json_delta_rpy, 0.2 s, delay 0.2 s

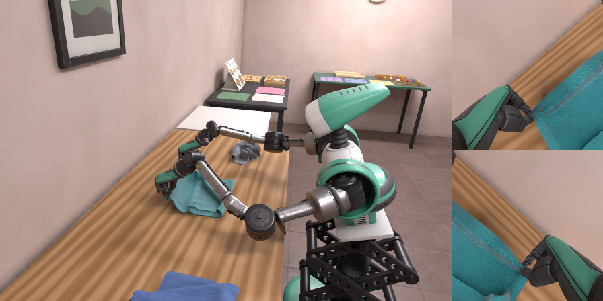R 748 -117 870, 11 3 -99, 98 16 11, 0, tips 15 37 124, 17 52 126, 7 45 63, -10 43 56, -22 41 51. L 737 146 867, 10 0 -99, -99 8 -10, 0, tips 14 -42 124, 17 -51 126, 6 -45 63, -10 -42 56, -22 -42 51. Base. Camera 298 1209 1540, 18 -90 -39, -98 -21 3

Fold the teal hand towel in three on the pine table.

{"right": {"position": {"x": -2.6, "y": 0.0, "z": 12.9}, "rotation": {"roll": 0.4, "pitch": -1.6, "yaw": -0.5}}, "left": {"position": {"x": -1.1, "y": -0.5, "z": 12.9}, "rotation": {"roll": -0.1, "pitch": -1.6, "yaw": 0.0}}}
